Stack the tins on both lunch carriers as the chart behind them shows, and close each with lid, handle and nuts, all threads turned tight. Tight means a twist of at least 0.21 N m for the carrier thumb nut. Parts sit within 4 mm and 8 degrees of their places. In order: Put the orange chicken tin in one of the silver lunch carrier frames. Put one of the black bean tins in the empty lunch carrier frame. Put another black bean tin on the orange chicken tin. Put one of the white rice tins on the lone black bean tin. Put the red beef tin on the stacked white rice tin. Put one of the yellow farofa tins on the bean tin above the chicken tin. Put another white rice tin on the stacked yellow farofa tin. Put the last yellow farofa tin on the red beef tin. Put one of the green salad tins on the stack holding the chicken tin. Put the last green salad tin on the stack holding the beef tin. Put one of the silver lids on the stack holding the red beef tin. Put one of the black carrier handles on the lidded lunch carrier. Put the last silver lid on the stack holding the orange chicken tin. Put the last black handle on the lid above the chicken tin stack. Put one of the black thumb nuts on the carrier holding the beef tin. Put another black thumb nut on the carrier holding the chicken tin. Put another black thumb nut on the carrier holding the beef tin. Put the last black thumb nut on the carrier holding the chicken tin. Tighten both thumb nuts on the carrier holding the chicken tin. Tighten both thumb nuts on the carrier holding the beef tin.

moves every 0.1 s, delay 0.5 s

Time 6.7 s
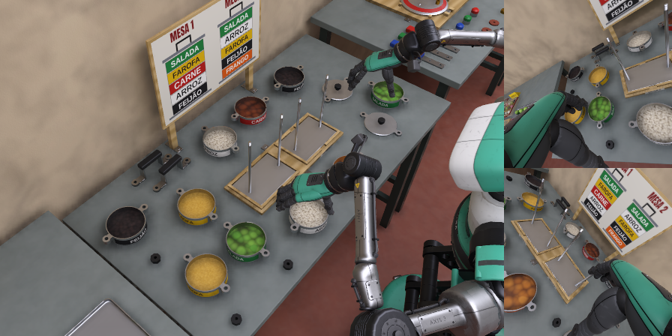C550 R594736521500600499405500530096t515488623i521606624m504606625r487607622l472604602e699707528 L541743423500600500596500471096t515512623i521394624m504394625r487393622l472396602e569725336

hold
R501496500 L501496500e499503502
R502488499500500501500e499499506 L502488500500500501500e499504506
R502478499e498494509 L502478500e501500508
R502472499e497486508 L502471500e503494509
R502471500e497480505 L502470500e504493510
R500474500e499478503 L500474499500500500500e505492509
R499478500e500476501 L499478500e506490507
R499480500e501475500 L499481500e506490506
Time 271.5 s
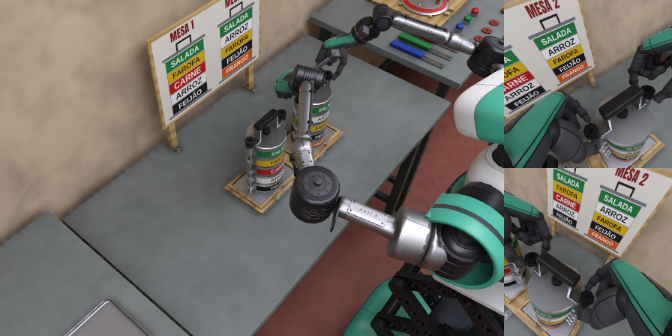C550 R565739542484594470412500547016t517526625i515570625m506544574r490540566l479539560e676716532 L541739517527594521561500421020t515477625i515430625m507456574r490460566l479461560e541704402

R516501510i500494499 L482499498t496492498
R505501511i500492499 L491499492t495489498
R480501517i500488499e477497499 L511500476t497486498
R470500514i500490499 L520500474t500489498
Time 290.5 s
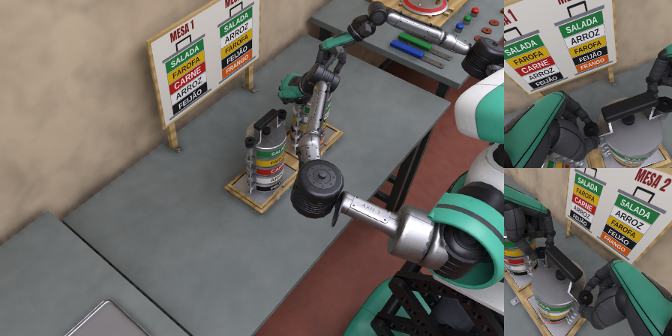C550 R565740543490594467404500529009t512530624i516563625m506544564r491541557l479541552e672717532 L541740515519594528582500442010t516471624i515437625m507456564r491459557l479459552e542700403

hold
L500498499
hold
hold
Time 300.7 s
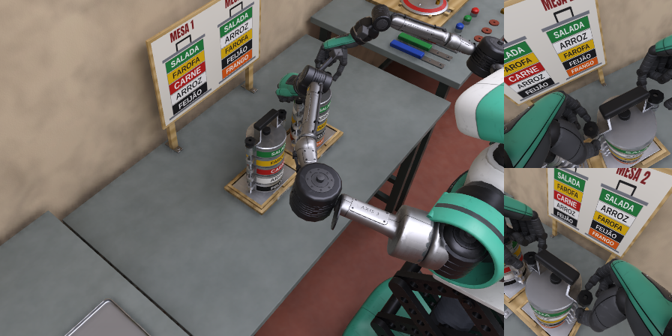C550 R565740543484594469411500546020t515522624i515571626m506544574r490540566l479539559e676717532 L541740515523594525573500431020t515478624i515428626m507457574r490460566l479461560e541701401

R500500500t500505500i500494500 L500499500500484500500i500506500
Rt500505500i500494500 L500499500500493500500t500496501i500506500
Rt500500499i500498500 Lt500497500i500506500
Rt501515496i502485495m500500499r500500499l500500499 Lt500499500i500502500
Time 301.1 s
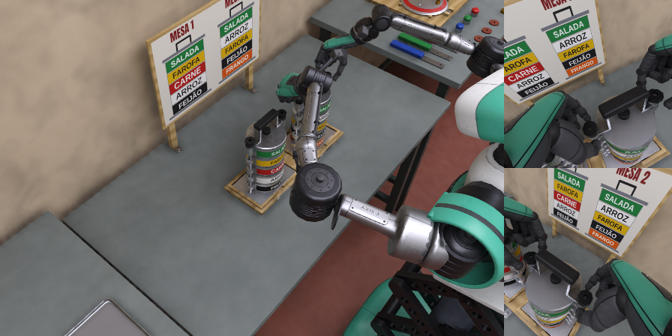C550 R565740543484594469411500546020t515522624i515571626m506544574r490540566l479539559e676717532 L541740515523594525573500431020t515478624i515428626m507457574r490460566l479461560e541701401

Rt503530488i505471487m500500497r500500497l500500497 L500500500500500500500t502484495i503516494m500500499r500500499l500500499
Rt505540481i508462479l501500497 Lt503469488i506530486m500500497r500500497l501500497
Ri507463480m500500497r500500497 Lt505459481i508538479
R500499499500501500500t504539481m500500497r500500497l501501498 L501499499500501500500t505460481m500500497r500500497l501499497
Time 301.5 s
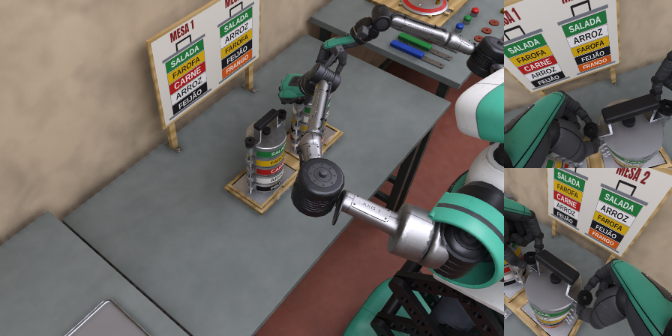C550 R565740543484594469411500546013t515527625i515566626m506544574r490540566l479539559e676717532 L541740515518594529584500446013t515474624i515435626m507457574r490460566l479461560e542700403

R501499499500507500500m500500497l500500498 L500499500500506500500t505460481i508538479m500500497r500500497
R501499499500513500500m500500497r500500497l500500498e506494501 L500499500500512500500m500500497r500500497l500500498
R501499499500516500500i507463480m500500497l500500498 L500499500500516500500m500500497r500500497l500500498
R501499499501517500500m500500497r500501497l500501498 L500499500501517500500
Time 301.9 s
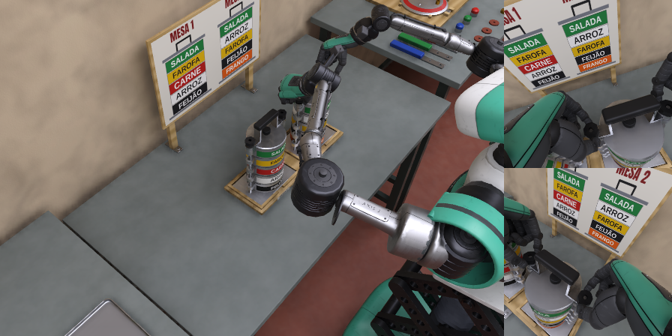C550 R565741543484594469411500546010t516529624i516564625m506544571r490540563l479539557e676717532 L541740516519594529584500446011t515473624i515438625m507457573r490460565l479461558e542700403

R501499500501517500500 L500498501501517500500m500500497r500499497l500499498
R501499500500517500500m500500497l500501498 L500498501500516500500
R501500501500517500500t510538482m500501498r499501498 L500498501500511499500m500500497l500499498e500501500
R502500501500516500500 Lt500461481m500499498r499499499
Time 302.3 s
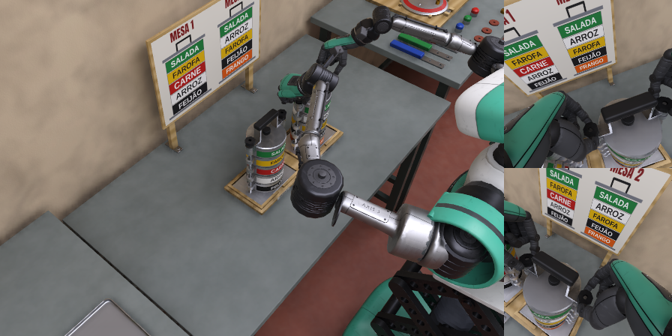C550 R565741543482594471416500554009t515530624i516564625m507544568r490540560l479540554e677716532 L541740515521594527580500439010t516472624i515438625m507457569r490460561l479460555e541701402

R502500501501511500500
Rt515537482m500500499r500502499l500501500
Lm500499499r500499499
hold
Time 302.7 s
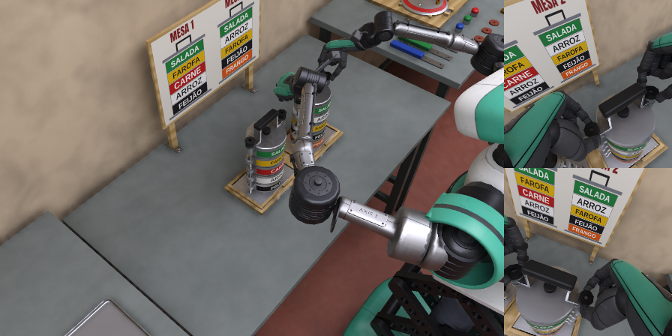C550 R565740543476594476430500571008t510531623i517564625m507544565r490541558l479541552e678715533 L541740515526594522564500423010t519472624i515438625m507457565r490459558l479459553e540704401

hold
Rt517537482i506463480
Lt498461481i508539478r500499499
L502498500
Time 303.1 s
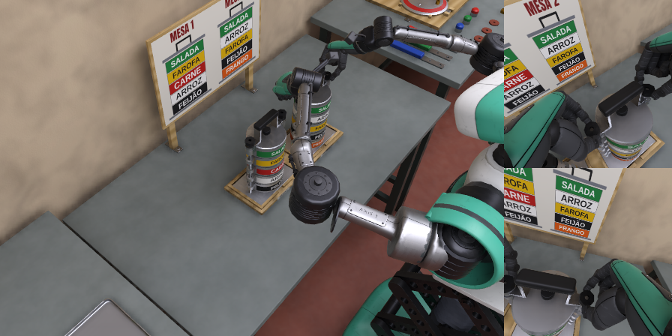C550 R565740543472594480442500581008t507531623i517564625m507545563r490542556l478541551e677714532 L541740516527594521561500421010t519472624i515438625m507456563r490458557l478459552e541703401

Rt518537481
hold
Rt519538481 L501497499
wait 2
R501500501500505501500 L501497500500506500500
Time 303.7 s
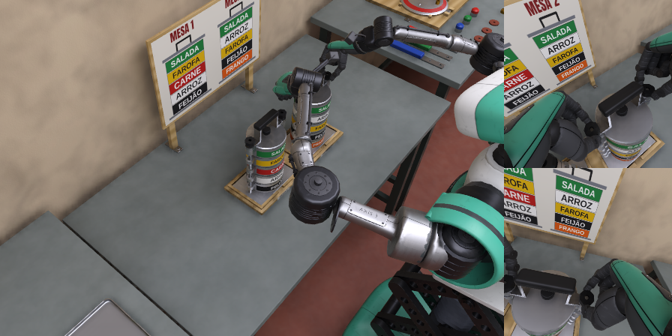C550 R565740543473594480441500581008t508531623i517564625m507545562r490543556l478542551e677714532 L541740516527594521561500421010t518472624i515438625m507455563r490457556l478459551e541703401

R501500501500508501500 L501497500500512500500
R501500500500510500500t519539480i507464481 L500497500500516500500
R501500500500511500500 L500497500500516500500
R501500500500511500500 L500497500500515500500
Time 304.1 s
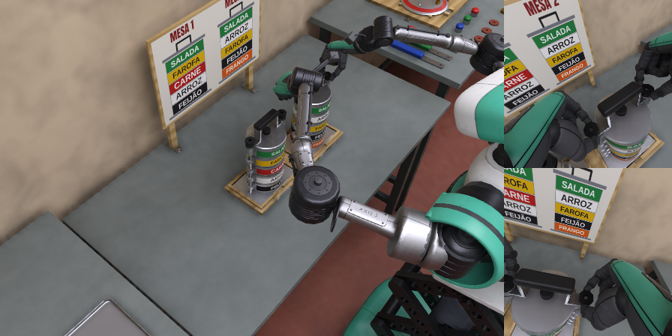C550 R565740543473594480441500581008t510531623i517564625m507545562r490543556l478542551e677714533 L541740516527594521561500421010t516471624i515438625m507455563r490457556l478459551e541703401

R501500500500510500500 L501497500501514500500
R501500500500507499500 L501497500501512500500
L501497500500508500500
R501499500500499500500 L501499499500497500500
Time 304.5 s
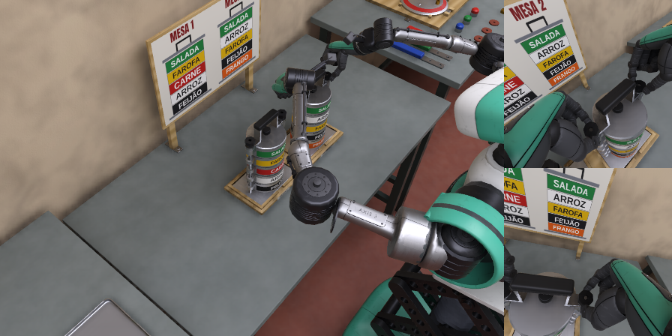C550 R565740543470594483449500586009t509531623i516564625m507545562r490543556l478542551e677714533 L541740516530594516548500412010t516471624i515437625m507455563r490457556l478459551e541705402

hold
hold
hold
hold
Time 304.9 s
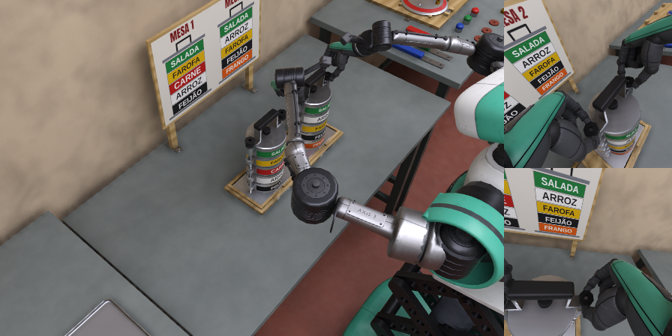C550 R565740543469594485457500590008t507531623i516564625m507545562r490543556l478542551e675714532 L541740516532594511532500405010t516471624i515437625m507455563r490457556l478459551e541708404

R501499500500504501500 L500499500500507500500
R501499500500507501500 L500499500500513500500
R501499500501508500500 L500499501500516500500
R501499499501508500500 L501498501500516500500
R501499500500506500500 L501498501500517500500
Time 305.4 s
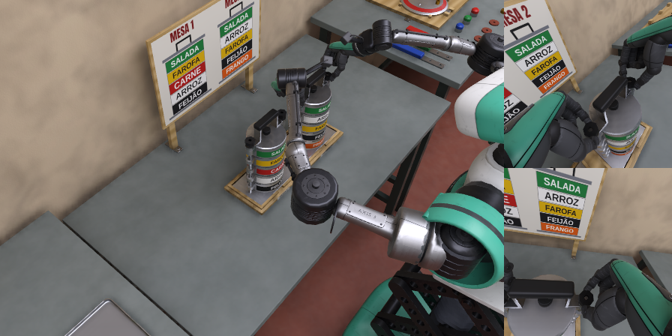C550 R565740543469594484455500589008t507531623i516564625m507545562r490543556l478542551e675714532 L541740516532594513536500407010t515471624i515437625m507455563r490457556l478459551e541708403

L501498500500516500500t500461482
L501498500500511500500
hold
hold
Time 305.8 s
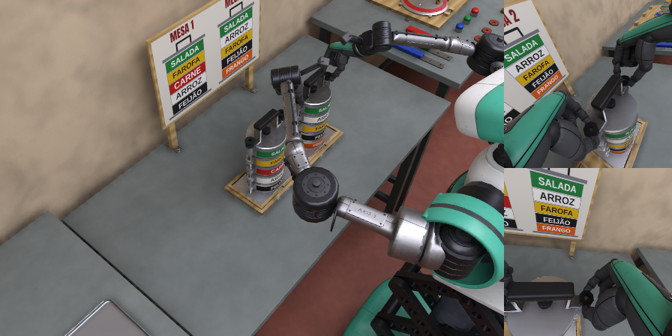C550 R565740543468594486460500592008t507531623i516564625m507545562r490543556l478542551e675714532 L541740516533594508523500403010t516471624i515437625m507455563r490457556l478459551e542709406

hold
R500499501501492500500 Lt499479493i504522492
R500499501501483500500 Lt501500500i500501500
R500499502501478501500 Lt500501500i500499500
